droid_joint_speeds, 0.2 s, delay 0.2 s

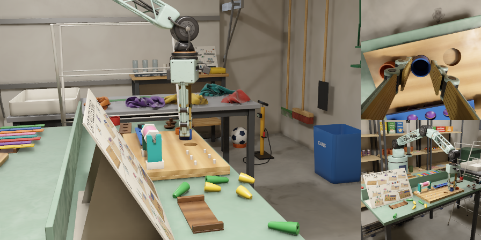R joints -1 68 53 0 59 -159, 1075 11 66, 0 0 -100, -35 -94 0, 44. Torso joints 229. Base. Camera 782 -1412 396, 18 96 -20, 98 -19 -2

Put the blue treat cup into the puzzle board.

[0.00, -0.01, 0.03, 0.01, -0.05, -0.01, 0.81, 0.000, 0.000, 0.000, 0.00]
